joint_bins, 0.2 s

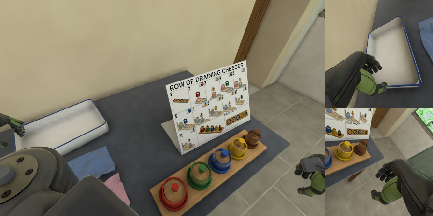R joints 93 58 -96 132 53 -75 77, 425 -174 160, 1 1 -100, 100 8 1, 35, tips 15 22 124, 21 72 125, 4 72 125, -13 72 121, -27 75 109. L joints 86 142 -101 82 131 -60 -71, 29 683 117, 0 0 -100, -100 -7 0, 36, tips 15 -21 124, 21 -72 125, 4 -72 125, -12 -73 121, -27 -75 109. Torso joints 407. Base. Head 35 44. Camera 86 49 580, 59 41 -70, 57 -82 0

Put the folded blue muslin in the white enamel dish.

128 128 128 128 128 128 128 96 128 128 128 128 128 128 128 128 128 128 128 128 128 128 128 128 125 128 130 127 129 130 96 128 128 128 128 128 128 128 128 128 128 128 128 128 128 128 128 127 129 130 128 128
